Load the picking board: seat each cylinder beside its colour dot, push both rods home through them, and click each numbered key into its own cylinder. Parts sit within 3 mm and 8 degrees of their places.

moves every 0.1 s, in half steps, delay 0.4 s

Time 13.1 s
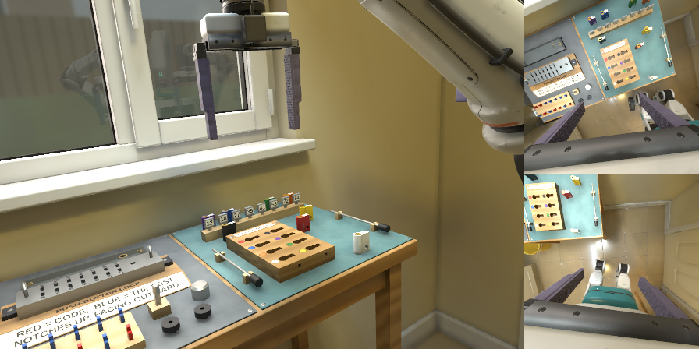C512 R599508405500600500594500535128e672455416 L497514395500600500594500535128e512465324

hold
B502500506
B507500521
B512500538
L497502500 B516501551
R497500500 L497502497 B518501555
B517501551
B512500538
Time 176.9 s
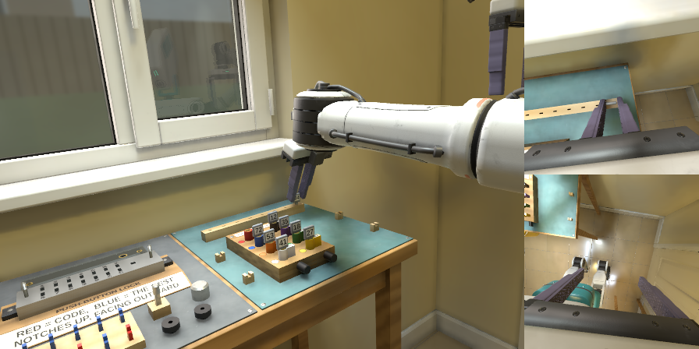C512 R629508437500600500584500554128e697471446 L518569483477591536584500555027e523509384

hold
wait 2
L500484500
L500454500
L490438482
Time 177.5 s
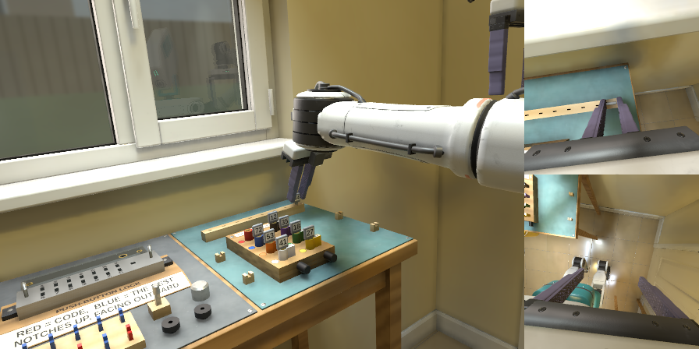C512 R629508437500600500584500554128e697471446 L518569483477591536584500555023e523509384

L473442448
L456458419
L449474406
L448488402
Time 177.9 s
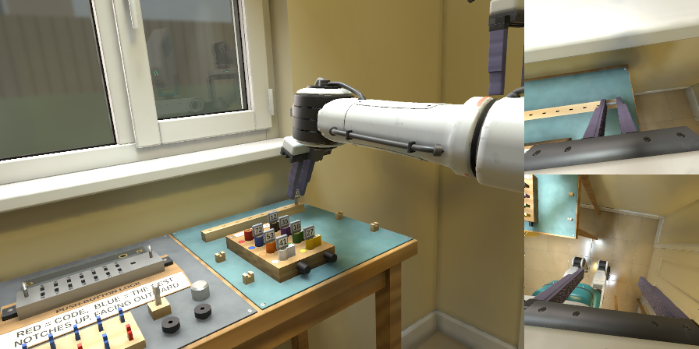C512 R629508437500600500584500554128e697471446 L518562482477591536584500555023e522505383

L447496401
L447500401496500499500
L447502401
L448504402
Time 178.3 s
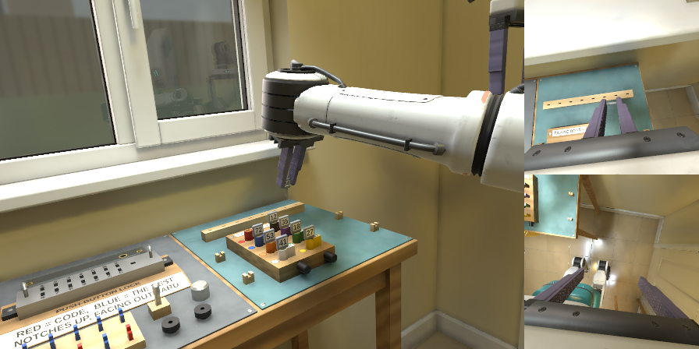C512 R629508437500600500584500554128e697471446 L508554465477590536584500555023e506502365

L447506401
L454510414
L466514435
L479512462e496500462
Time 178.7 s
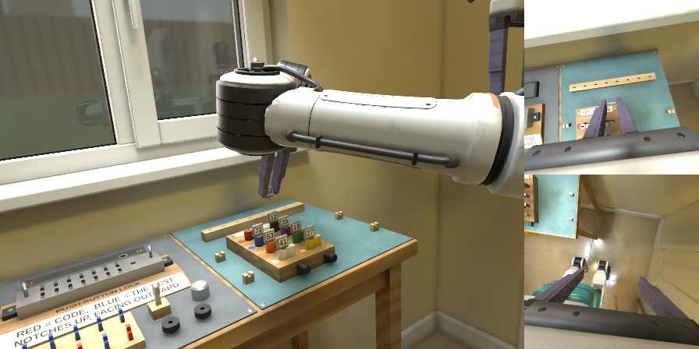C512 R629508437500600500584500554128e697471446 L498554446477591535584500555023e498503349

L492506486
hold
hold
hold
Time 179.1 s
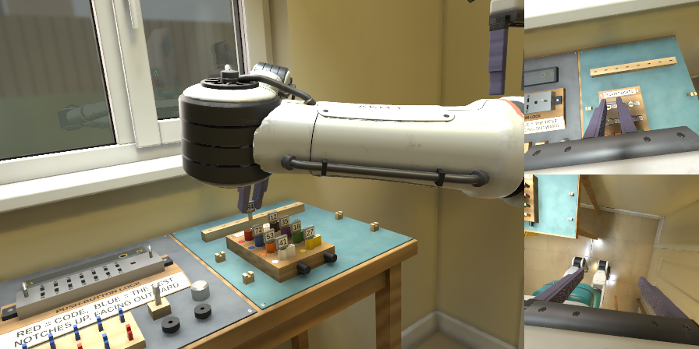C512 R629508437500600500584500554128e697471446 L488556426477591535584500555023e493506328

hold
L500500500
hold
hold
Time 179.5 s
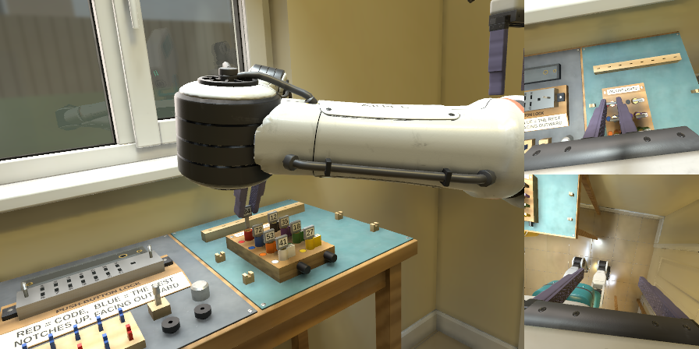C512 R629508437500600500584500554128e697471446 L488557425477591535584500555023e493505328

L500504500
L500506500
L500506500
L500506500
L500508500
L500510500
hold
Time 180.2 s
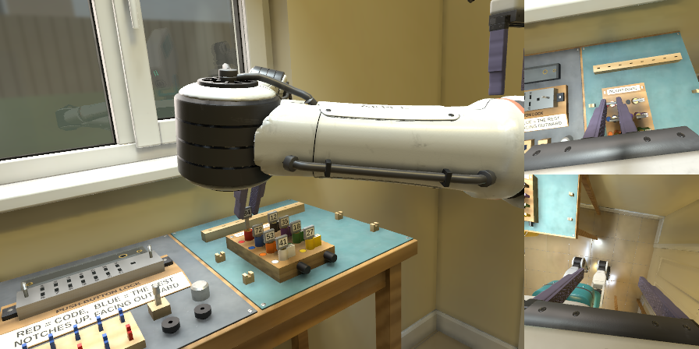C512 R629508437500600500584500554128e697471446 L488558425477591535584500555023e493506328

hold
hold
L500512500
L500524500
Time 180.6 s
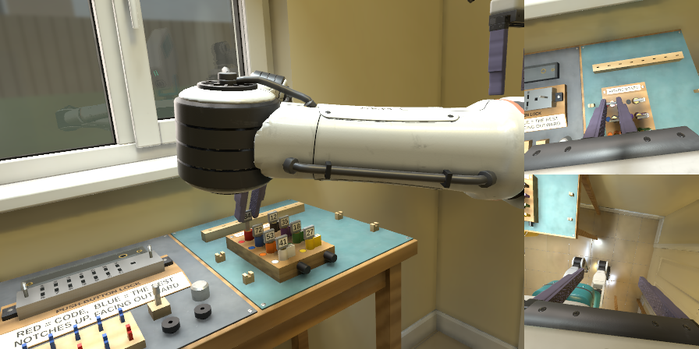C512 R629508437500600500584500554128e697471446 L488559425477591535584500555023e493506328

L500532500
L500532500
L499526499
hold
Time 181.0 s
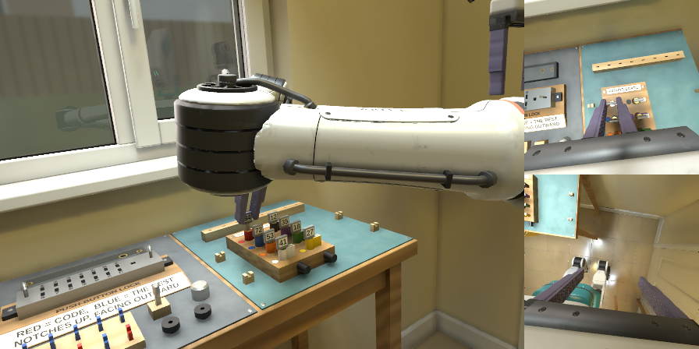C512 R629508437500600500584500554128e697471446 L488561426477591535584500555023e493507328

L500510497
L500504497
L500502497
hold
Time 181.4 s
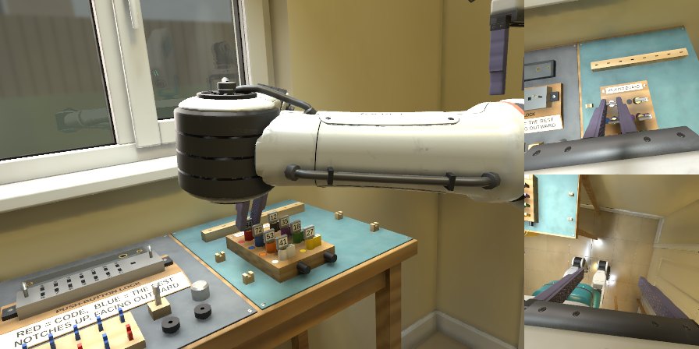C512 R629508437500600500584500554128e697471446 L488564426477591536584500555023e492508327

L500502500
hold
L500502500499500499527
hold
hold
